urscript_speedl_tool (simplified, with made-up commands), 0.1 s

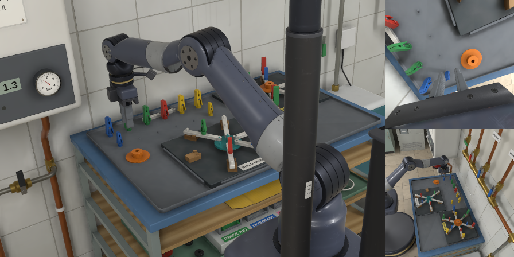R -231 683 1348, 0 100 0, 44 0 -90, 26. Base. Camera 772, -3 47 88, 100 6 0

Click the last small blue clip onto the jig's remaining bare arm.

speedl(in_tool([-0.081, -0.053, 0.015, 0.00, 0.00, -0.29]), a=5)
rq_move(195)
set_base([0.000, 0.000, 0.00])
